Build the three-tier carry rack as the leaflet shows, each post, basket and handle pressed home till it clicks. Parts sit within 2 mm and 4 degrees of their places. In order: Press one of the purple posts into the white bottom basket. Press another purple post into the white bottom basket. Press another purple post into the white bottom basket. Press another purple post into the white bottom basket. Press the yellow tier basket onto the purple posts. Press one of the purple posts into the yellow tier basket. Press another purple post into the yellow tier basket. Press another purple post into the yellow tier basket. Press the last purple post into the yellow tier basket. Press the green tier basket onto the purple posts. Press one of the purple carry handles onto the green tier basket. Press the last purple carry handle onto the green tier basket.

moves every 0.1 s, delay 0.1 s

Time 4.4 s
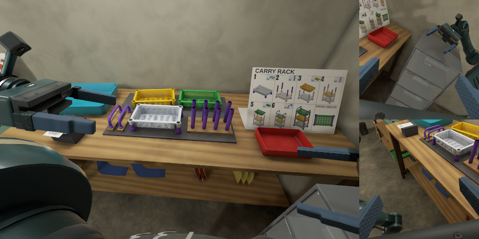C539 R555565291422540548547488587110e617583204 L467542308597526505511477403110e399595277 E528540

hold
R500497500 L500497500
R500490500e500491500 L500490500e500490501
R500483500e500482499 L500483500e501483499
R500481500e499479499 L500481500e501480498
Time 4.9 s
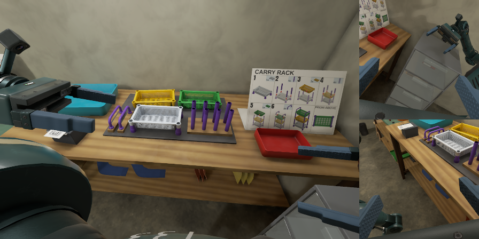C539 R555565291422540548547488587110e618584204 L467541308597526505511477403110e399596277 E528540

R500485500e499483499 L500484500e501484498
R500491500e500491499 L500491500e501491499
L500498500
R500500500
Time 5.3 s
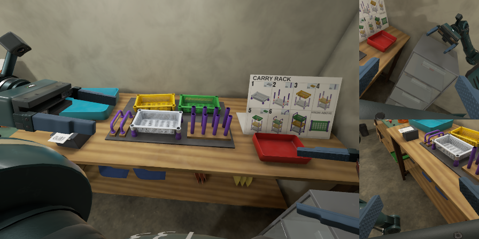C539 R555566291422540548547488587110e617583203 L467542308597526505511477403110e399595277 E528540

hold
hold
B501501502
B507505509
B517512522
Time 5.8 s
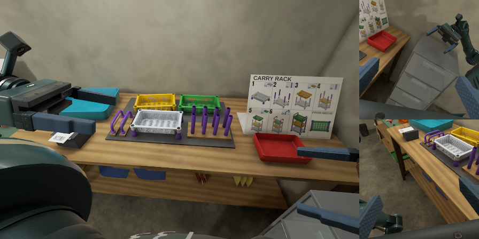C539 R555565291422540548547488587110e617583204 L467542308597526505511477403110e399595277 E528540

B527520536
B536526547
B542531554
B545534560
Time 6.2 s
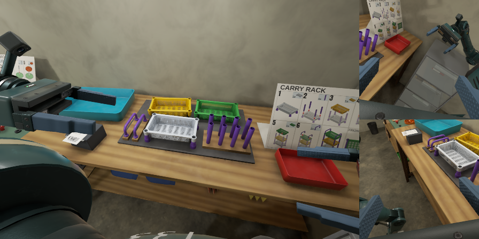C539 R555565291422540548547488587110e617583198 L467542308596526505511477403110e400595276 E528540

B545534561
B543533559
B540530554
B534526546
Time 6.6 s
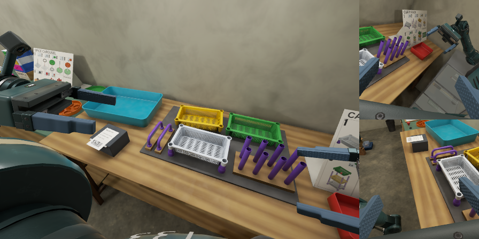C539 R555566291422540548547488587110e617583198 L467542308597526505511477403110e400595276 E528540

B526519535
B516512522
B506505509
hold
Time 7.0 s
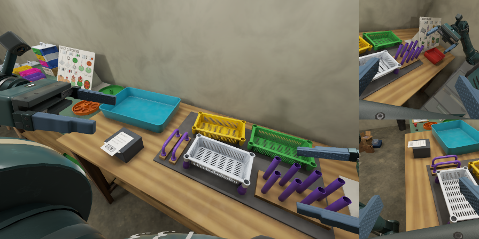C539 R555566291422540547547488587110e618583203 L467542308597526505511477403110e399595276 E528540

hold
hold
hold
hold
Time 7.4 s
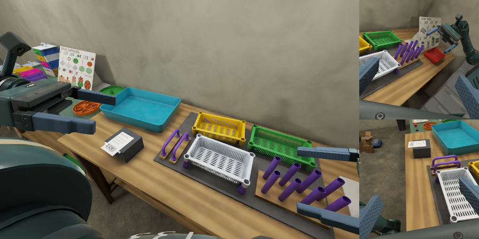C539 R555565291422540548547488587110e617583203 L467542308597526505511477403110e399595277 E528540

hold
E498500
E481498
E452494
E422490
E407488
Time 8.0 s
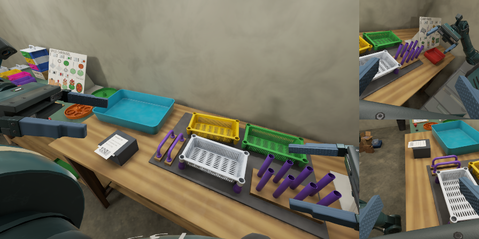C539 R551566295419540542540488591110e619583212 L461542305596526512518477404110e396595269 E523539

E413489
E440493
hold
hold
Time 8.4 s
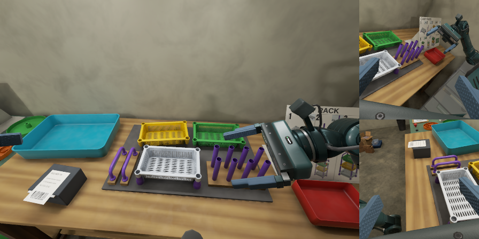C536 R524567308409540510505488599110e618584256 L437543286585526546551477417110e389596229 E502536

hold
hold
hold
hold
R505499503499503499460
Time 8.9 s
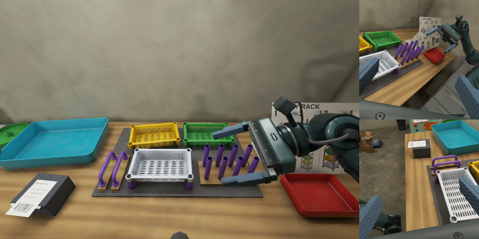C536 R521567309409540506501488599110e616584261 L434543283583526549555477420110e389596224 E500536

R512499506498506499460
R520500510498510498460
R526501513497513497460
R530502515496515496460
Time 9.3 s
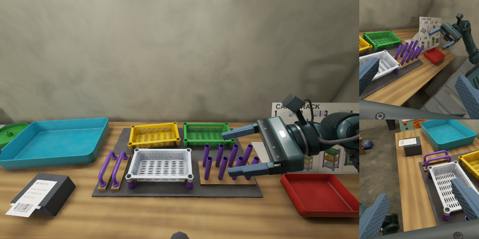C536 R527566313411543515512490599085e620582257 L434543283583526549555477420110e389596224 E500536

R533503517495517496461
R534505517495517496500
R534507516496517496500
R534509517496517496500
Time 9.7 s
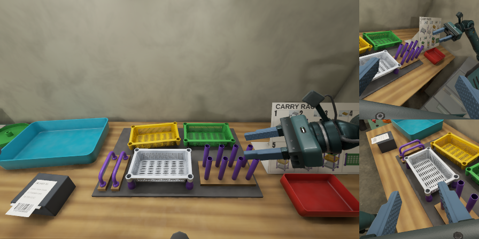C536 R540568319418549531533496594054e627573248 L434543283583526549555477420110e389596224 E500536

R534512516495517496500
R534516516495517496500e503496485
R534520516496517495500e501501486
R534528516496516495500
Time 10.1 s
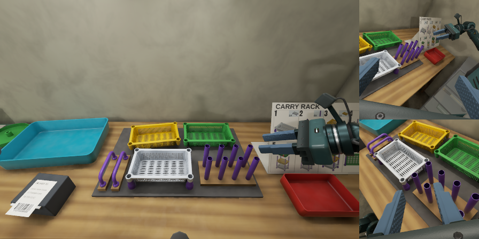C536 R556573326432556547557499582042e629569240 L434543283583526549555477420110e389596224 E500536

R532536515496515496500
R525543511497513497500
R518547507497509498500
R509547505498505499500
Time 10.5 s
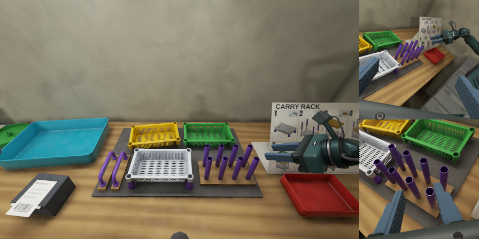C536 R570591333448563558575500566042e628573234 L434543283583526549555477420110e389596224 E500536

R502544504500502499500
R497533504
R495519505
R497508504
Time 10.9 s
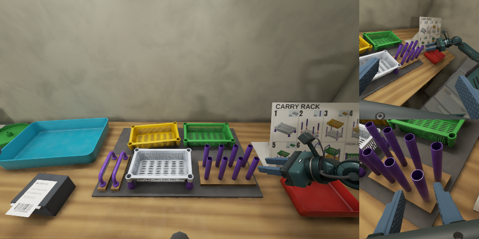C536 R571607335451564559577500564042e624580232 L434543283583526549555477420110e389596224 E500536

hold
R500500500
hold
R499500501
R498503503
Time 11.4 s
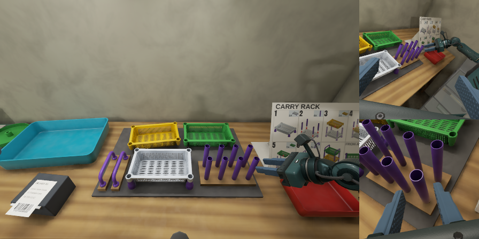C536 R570609336451564559577500564042e624581233 L434543283583526549555477420110e389596224 E500536

R496507506
R493510511
R491511513
R492510511
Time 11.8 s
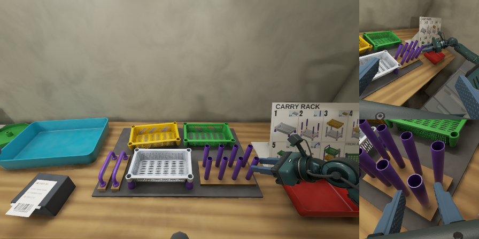C536 R568613340451564559577500564042e622584236 L434543283583526549555477420110e389596224 E500536

R494507507
R497503503
hold
R500500500
R500500500500500500468
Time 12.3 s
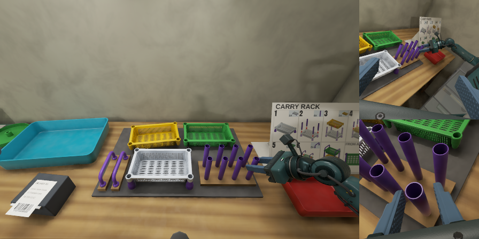C536 R565615342451564559577500564042e620587240 L434543283583526549555477420110e389596224 E500536

hold
hold
hold
hold
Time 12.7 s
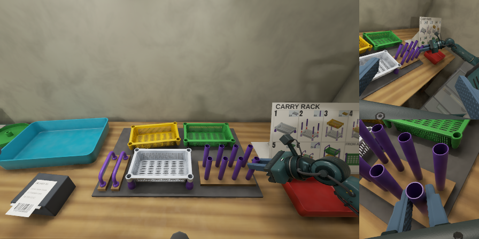C536 R565615342451564559577500564020e620587240 L434543283583526549555477420110e389596224 E500536

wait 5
R501500499
hold
hold
hold
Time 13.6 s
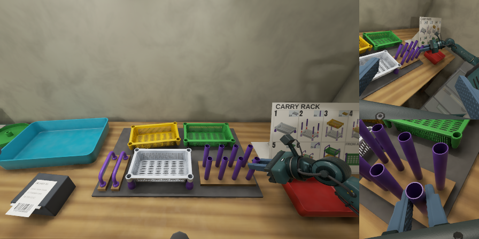C536 R566615342451564559577500564019e620587239 L434543283583526549555477420110e389596224 E500536

R500492500
R500482500
R500470500
R500460501
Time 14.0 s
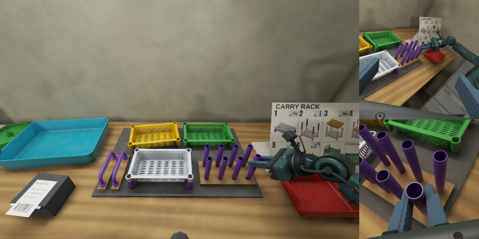C536 R566610342451564559577500564019e621585240 L434543283583526549555477420110e389596224 E500536

R499455501
R497451501
R491452502
R483455505
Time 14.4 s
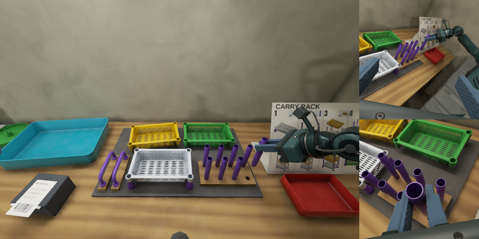C536 R565589342451564559577500564019e624579245 L434543283583526549555477420110e389596224 E500536

R470465509500499500500
R460476511500498500500
R455487513500498501500
R452495513500498501500
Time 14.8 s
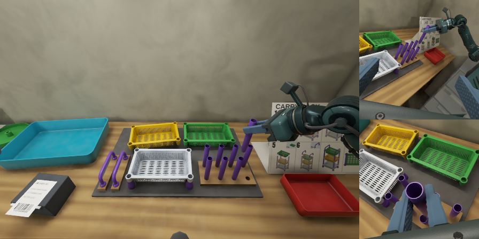C536 R550575346450564558575500566019e621578262 L434543283583526549555477420110e389596224 E500536

R451499514500498500500
R451500514500498500500
R451500513500498500500
R451500513500498500500e461506531
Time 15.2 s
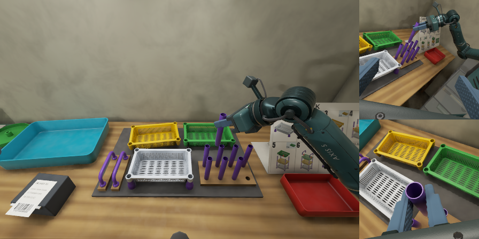C536 R528575352448565556573500568019e607582279 L434543283583526549555477420110e389596224 E500536

R451500514501498500500
R451500514501498500500
R451500513500498500500
R452500513500498501500
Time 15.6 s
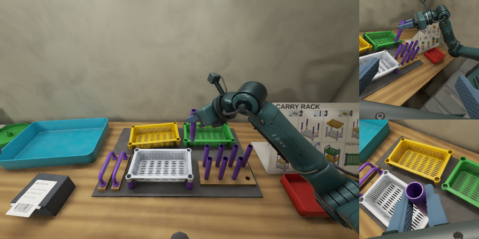C536 R509575358447565555571500570019e589583292 L434543283583526549555477420110e389596224 E500536

R452500514
R451500514500498500500
R451500514500498500500
R452500514500498501500
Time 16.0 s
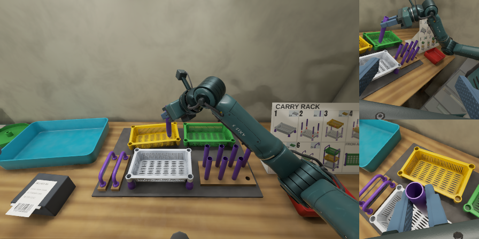C536 R487575363445565553569500572019e571580301 L434543283583526549555477420110e389596224 E500536

R452501514500498501500
R452502514501498500500
R453507513501498500500
R457515512e461494498
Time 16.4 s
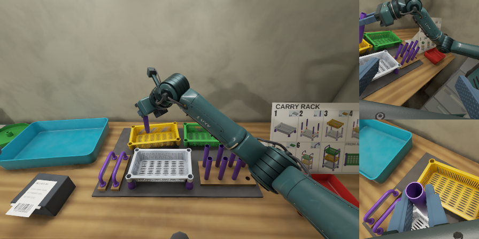C536 R465575369444565551567500575019e553574306 L434543283583526549555477420110e389596224 E500536

R471527509500499501500
R486535505
R496532502
R500522501
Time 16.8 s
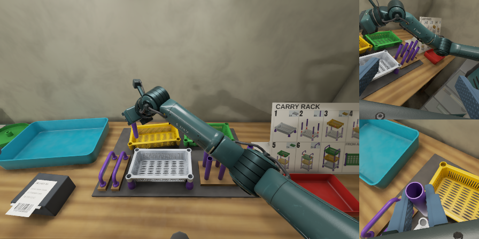C536 R451588373442565550565500576019e541574304 L434543283583526549555477420110e389596224 E500536

R501511500
hold
hold
hold
R500502494
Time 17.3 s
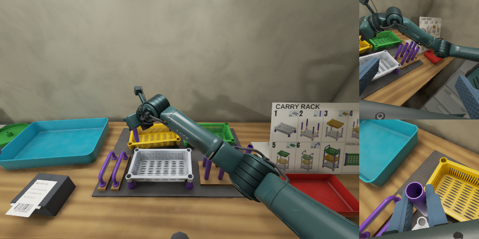C536 R451592373442565550565500576019e542576303 L434543283583526549555477420110e389596224 E500536

R499504487
R499507487
R499509490
R499510494
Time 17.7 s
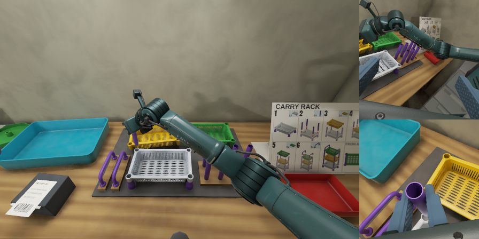C536 R451593369442565550565500576019e543579302 L434543283583526549555477420110e389596224 E500536

R499509498
R500508500
R500508500
R500509500
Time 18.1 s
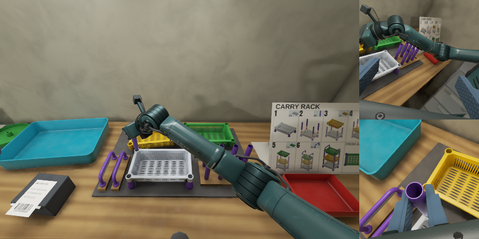C536 R450597367442565550565500576019e544581300 L434543283583526549555477420110e389596224 E500536

R500509500
hold
hold
R500500500
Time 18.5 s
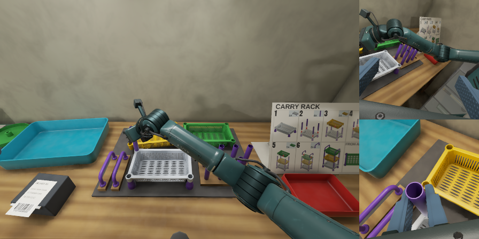C536 R450601367442565550565500576019e544583300 L434543283583526549555477420110e389596224 E500536

hold
R500501500
R500504500
R500508500
R500509500499500499500
R501512500
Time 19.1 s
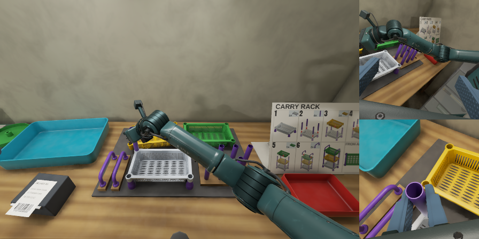C536 R450602368442564550565500576019e544583299 L434543283583526549555477420110e389596224 E500536

R501514500498500498500
R501516500
hold
hold
R501512500
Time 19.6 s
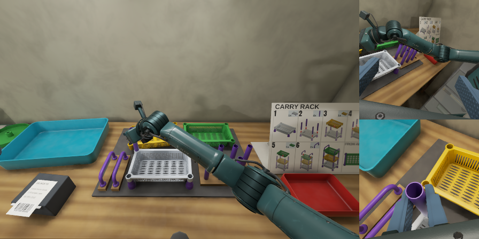C536 R450602368442564550565500576019e543583300 L434543283583526549555477419110e389597224 E500536

R501508500498500499500
R501505501499500499500
R500502501499500500523
hold
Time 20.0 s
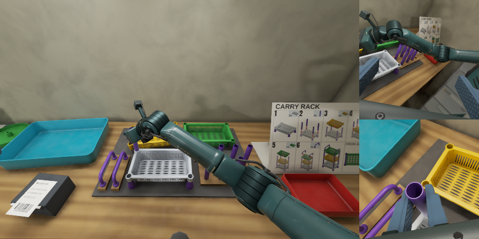C536 R450602368442564550565500576019e544583299 L434543283583526549555477420110e389596224 E500536

R500501500
hold
hold
hold
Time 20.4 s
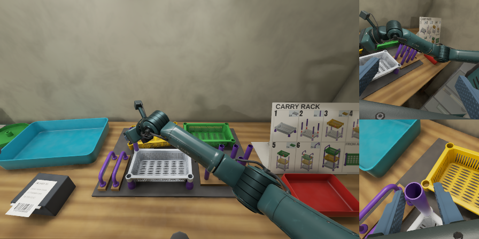C536 R450602367442565550565500576042e544583299 L434543283583526549555477420110e389596224 E500536

R501499500
R503492498
R506483495
R509475492
R514471490500501500500
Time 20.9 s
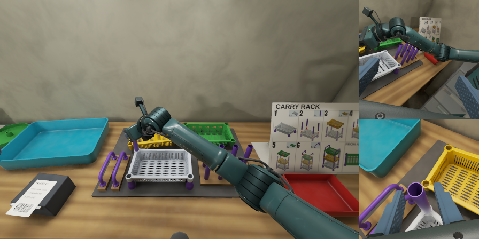C536 R452597366442565550565500576042e545583300 L434543283583526549555477420110e389596224 E500536

R526478489
R537488487500501499500e531510496
R545496486500502499500
R549500486499502500500
